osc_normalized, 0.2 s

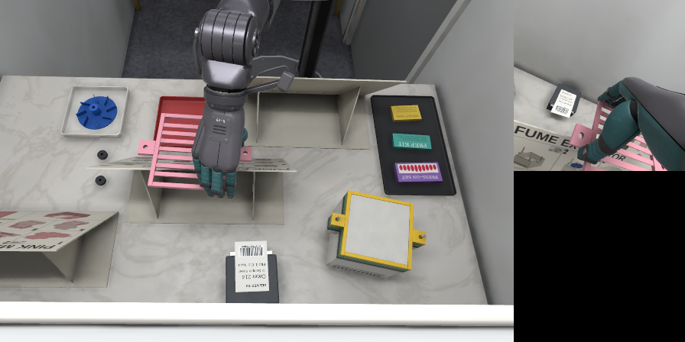R 784 -185 332, -1 6 -100, 97 -25 -2, 84, tips 14 -5 123, 21 93 122, 4 95 123, -12 99 119, -27 89 104. Base. Camera 1035 -166 902, -40 4 -92, 3 100 3

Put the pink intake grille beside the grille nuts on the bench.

[-0.090, -0.273, -0.008, 0.006, -0.007, 0.027, -0.48, 0.004, -0.007, 0.004, 0.000, 0.000, 0.000, 0.000, 0.000, 0.000, -0.003, -0.006, 0.002, 0.000, 0.000, 0.000, 0.000, 0.000, 0.000]
